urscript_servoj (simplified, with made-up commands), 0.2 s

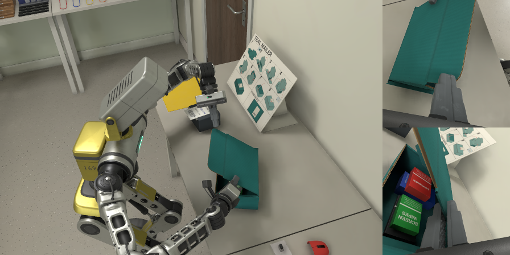R joints 80 65 -85 112 -30 27 -127, 466 -92 133, 30 93 -22, 56 1 83, 5. L joints 92 56 -57 118 -69 81 -27, 388 116 215, 21 -59 -78, -97 -1 -25, 0. Torso joints 263. Base. Camera 460 -965 1187, -11 73 -67, 99 10 -6
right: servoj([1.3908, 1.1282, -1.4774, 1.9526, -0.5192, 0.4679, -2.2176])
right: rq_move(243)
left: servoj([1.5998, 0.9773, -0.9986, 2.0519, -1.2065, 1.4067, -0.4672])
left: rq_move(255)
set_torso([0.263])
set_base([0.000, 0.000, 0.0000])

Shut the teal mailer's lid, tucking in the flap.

right: servoj([1.3718, 1.1289, -1.4662, 1.9474, -0.5039, 0.4709, -2.2372])
right: rq_move(248)
left: servoj([1.7013, 0.8684, -1.0574, 2.0767, -1.2570, 1.4321, -0.3229])
set_base([0.000, 0.000, 0.0003])
